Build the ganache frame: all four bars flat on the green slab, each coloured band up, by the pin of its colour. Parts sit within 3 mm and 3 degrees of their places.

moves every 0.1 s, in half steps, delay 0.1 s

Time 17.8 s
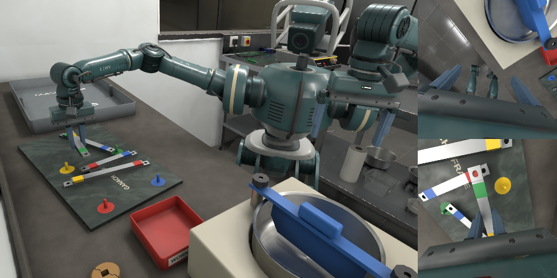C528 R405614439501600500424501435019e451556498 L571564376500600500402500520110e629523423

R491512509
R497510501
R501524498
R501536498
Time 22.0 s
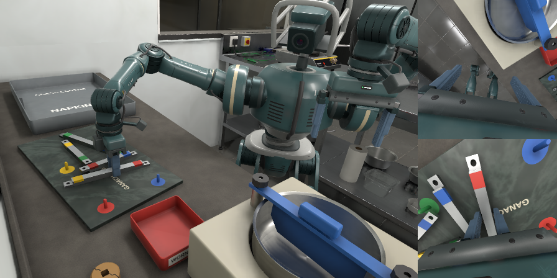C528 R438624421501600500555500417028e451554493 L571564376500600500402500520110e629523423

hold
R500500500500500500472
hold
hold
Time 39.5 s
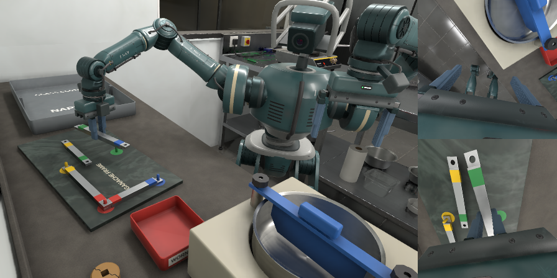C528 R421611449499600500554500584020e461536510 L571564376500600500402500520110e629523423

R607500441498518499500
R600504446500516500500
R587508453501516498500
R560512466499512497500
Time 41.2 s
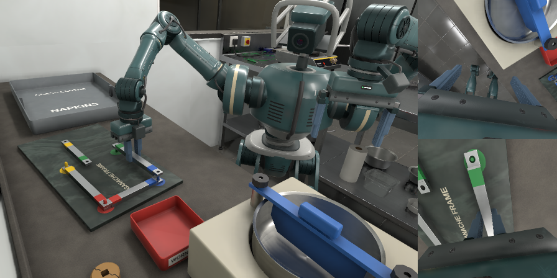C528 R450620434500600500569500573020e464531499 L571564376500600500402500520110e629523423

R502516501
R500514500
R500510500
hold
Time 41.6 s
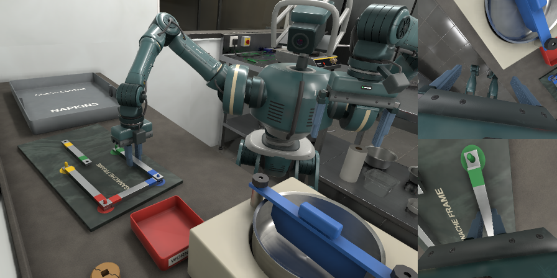C528 R450623434500600500569500573020e463531498 L571564376500600500402500520110e629523423

R500502500
hold
hold
R500500500500500500512
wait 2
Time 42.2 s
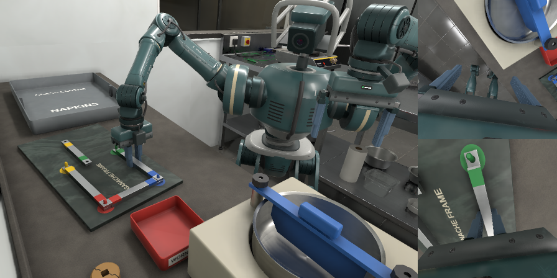C528 R450624434500600500569500573025e463532498 L572564376500600500402500520110e629523423

hold
hold
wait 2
R500482500
R497466501
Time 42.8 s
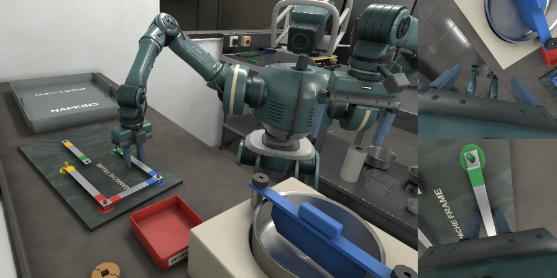C528 R450624434500600500569499573032e463531498 L572564376500600500402500520110e629523423

R485454503
R469454507500500500503
R443460511
R418470514500502500503
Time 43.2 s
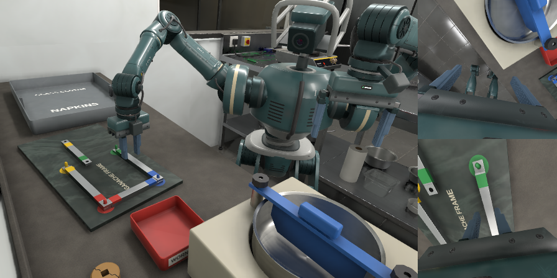C528 R446615435500600500569500573035e465530501 L572564376500600500402500520110e629523423

R401484516
R396496518500502500503
R395500520
R396500518500500500504
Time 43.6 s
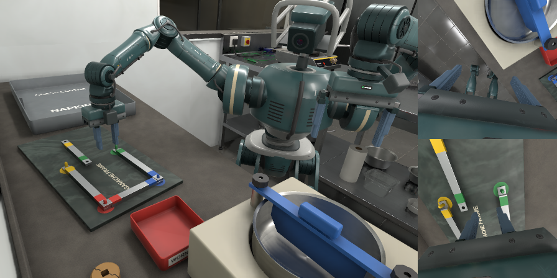C528 R427611438501600500569500572041e461535501 L572564376500600500402500520110e629523423

R403504517
R414508514
R441512510501502503500
R469514504
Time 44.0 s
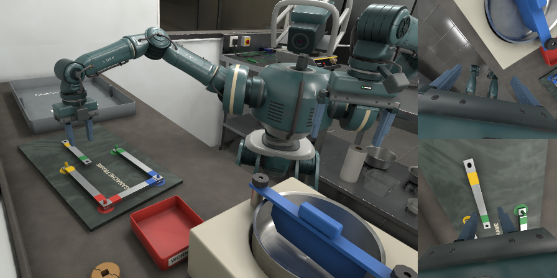C528 R406612442501600500569499572045e456544496 L571564376500600500402500520110e629523423

R488512501
R496508498500500500500
hold
R500502500
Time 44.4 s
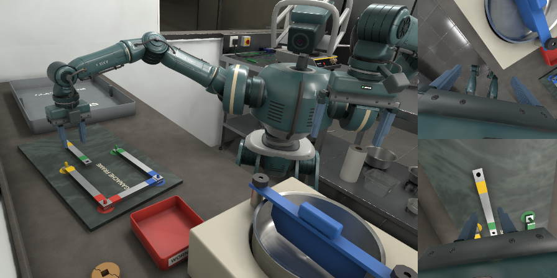C528 R402614442501600500570499571045e455546494 L572564376500600500402500520110e629523423

hold
hold
R501510498
R501520498500500500493
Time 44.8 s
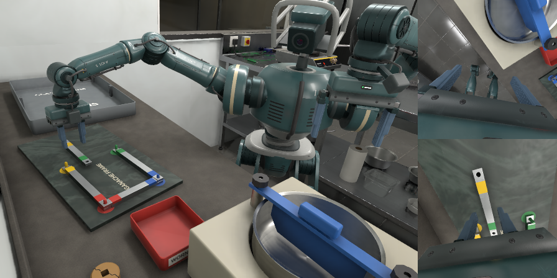C528 R402615442501600500570499571045e455546494 L572564376500600500402500520110e629523423

R500534500
R500540500500500500485
R500534500
R500522500
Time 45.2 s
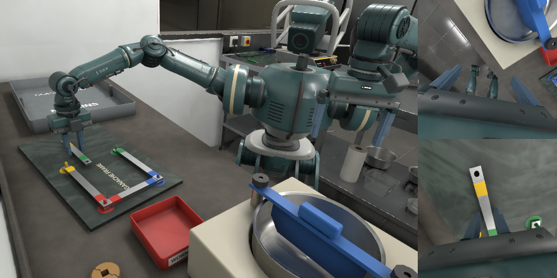C528 R402622442501600500570499571028e454549493 L571564376500600500402500520110e629523423

hold
hold
R500500500500500500472
hold
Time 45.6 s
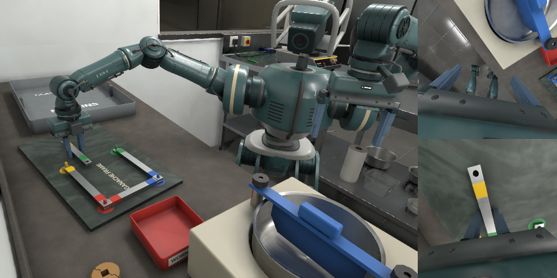C528 R402624442501600500570499571020e453550493 L572564376500600500402500520110e629523423

hold
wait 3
R500486500
R500470500500498500500
R505456498500488500500
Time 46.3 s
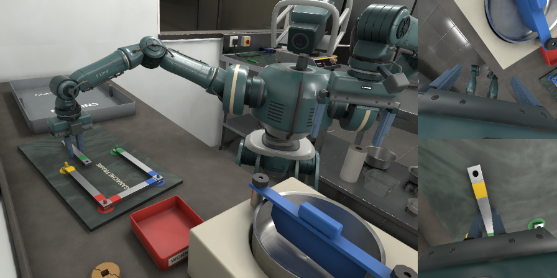C528 R402622442501600500570499571019e454548493 L571564376500600500402500520110e629523423

R508452497500476500500
R514456494500456500500
R522466493500438500500
R527480491499426502500
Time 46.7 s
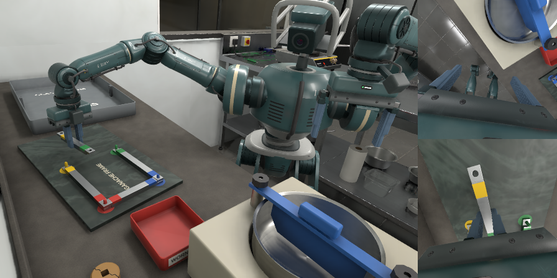C528 R403614442501600500556499583019e455546495 L572564376500600500402500520110e629523423

R528490490500420500500e497506519
R526496489500418500500
R526498489500418500500
R528498490500418500500
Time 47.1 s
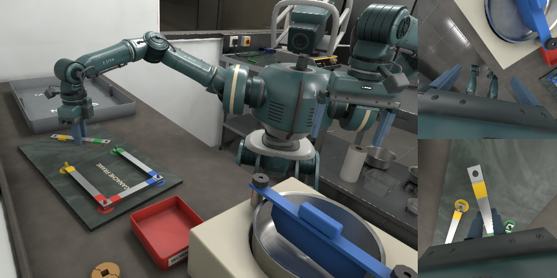C528 R409611439500600500501500600019e454546498 L571564376500600500402500520110e629523423

R528500490500420500500
R525504491500424500500
R522506491500434500500
R516510495498454499500
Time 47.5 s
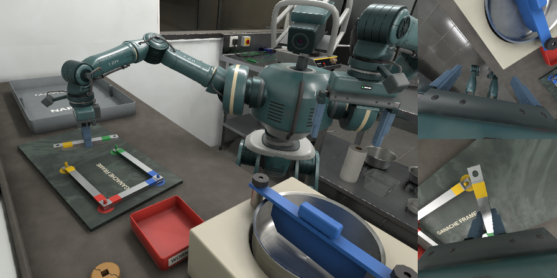C528 R415611437500600500445500583019e454548501 L571564376500600500402500520110e629523423

R508514497500476500500
R503512499500490500500
R501508498
R500504500
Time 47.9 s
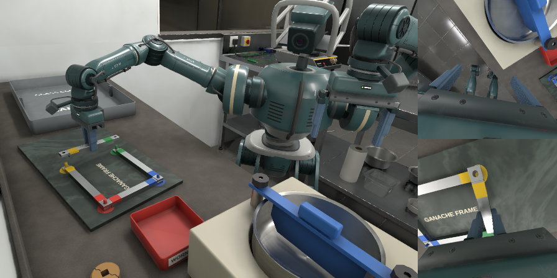C528 R417614436500600500427501568019e453549502 L571564376500600500402500520110e629523423

hold
hold
hold
R502506501
R502514501
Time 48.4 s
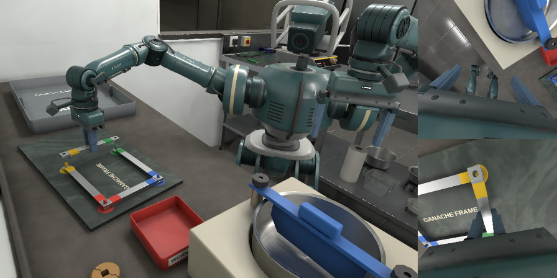C528 R417615436501600500427501568019e453550502 L571564376500600500402500520110e629523423

R500520500
R499522502
R499522502
R497520501
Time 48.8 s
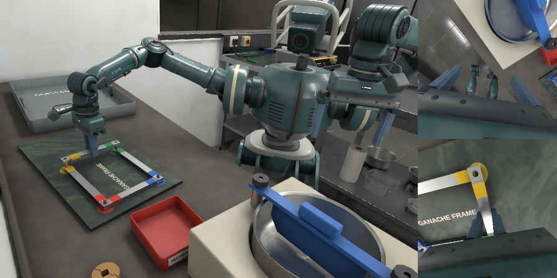C528 R417620437501600500427501568019e452552502 L571564376500600500402500520110e629523423

R497518501
R497520501
R499516502
R499512502
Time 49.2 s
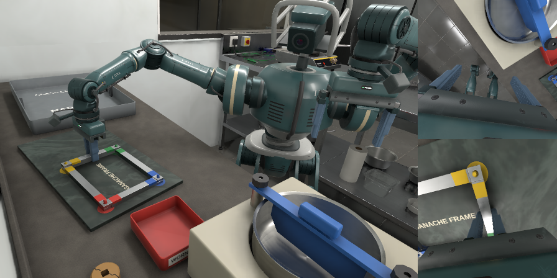C528 R417623436501600499427501568019e452553502 L572564376500600500402500520110e629523423

hold
hold
R499502502502500501512
R500500500
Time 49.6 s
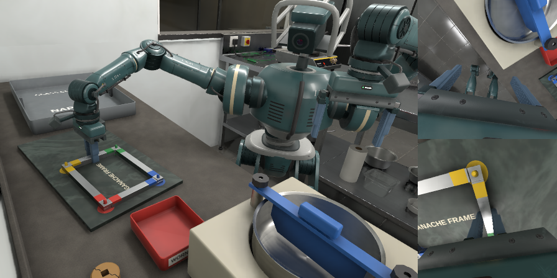C528 R417624436501600500427501568019e452553501 L572564376500600500402500520110e629523423

hold
hold
hold
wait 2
R500484500500500500505
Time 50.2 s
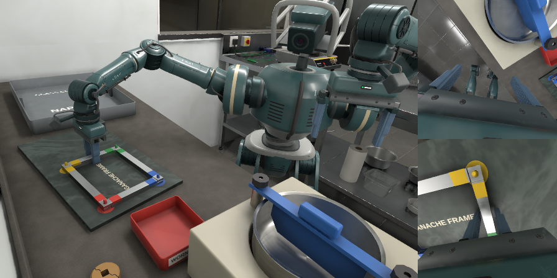C528 R417624436500600500427500568031e452553501 L572564376500600500402500520110e629523423

R500466500500500500519
R504446502
R507432504500500500526
R517422511
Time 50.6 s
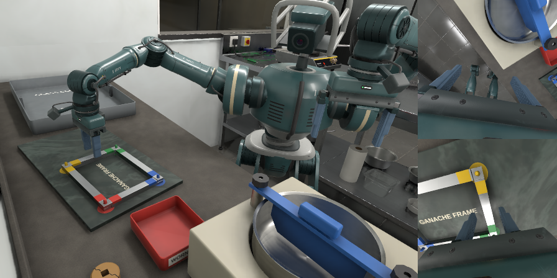C528 R418615437500600500427500568055e453550502 L571564376500600500402500520110e629523423

R530418520500500500529
R544424527
R551434531501500498534
R553450532
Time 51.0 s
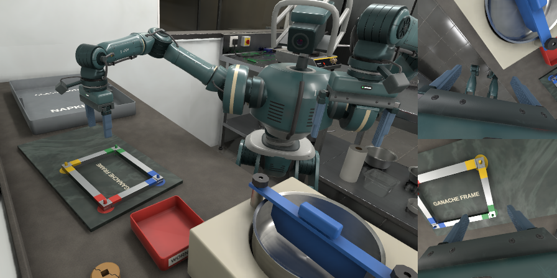C528 R425599441500600500427500568090e456544508 L572564376500600500402500520110e629523423

R551462528
R536478521
R519488512
R507498504
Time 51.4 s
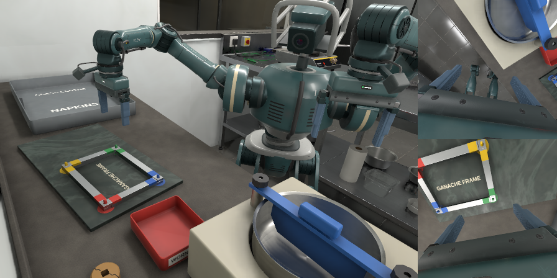C528 R434592446501600500427500568110e460540516 L572564376500600500402500520110e629523423

hold
hold
R500500500
hold
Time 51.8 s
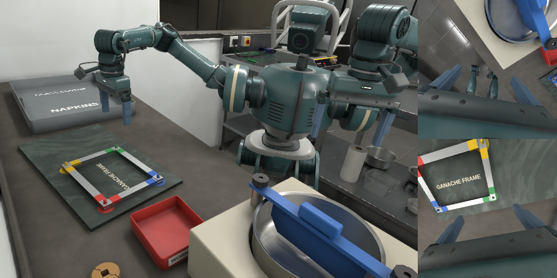C528 R435591446501600501427500568110e460540517 L572564376500600500402500520110e629523423

hold
hold
hold
hold
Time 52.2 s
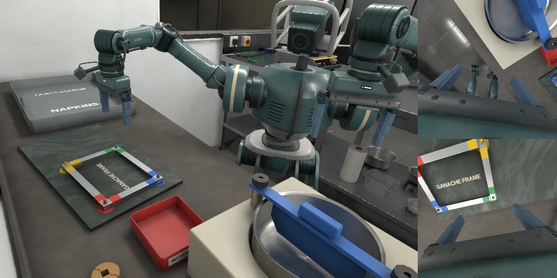C528 R435591447501600501427500568110e460540517 L572564376500600500402500520110e629523423

hold
hold
hold
hold
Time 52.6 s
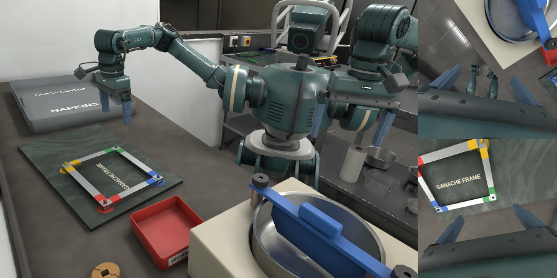C528 R435591447501600501427500568110e460540517 L572564376500600500402500520110e629523423

done
